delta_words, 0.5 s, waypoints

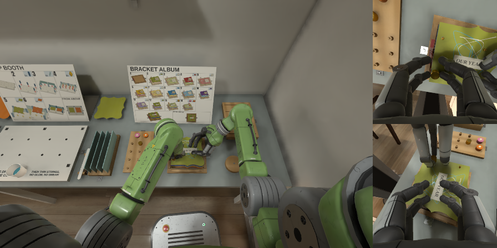R 40 705 325, -67 71 -23, -34 0 94, 20, tips 19 -18 147, 18 18 147, -18 18 147, -18 -18 147. L -63 714 304, -3 99 14, 98 0 18, 12, tips 18 14 146, 18 -15 145, -18 -16 146, -18 18 146. Base. Head -5 57. Camera 783, 0 84 55, 100 0 0

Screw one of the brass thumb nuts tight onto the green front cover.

R down 6 near 2 tipaway 0 open 1t500500500i500501500m500500500r500500500 L right 11 down 2 near 2 cw 39 close 12t500494497i500510497m500512495r500485495 B500500500
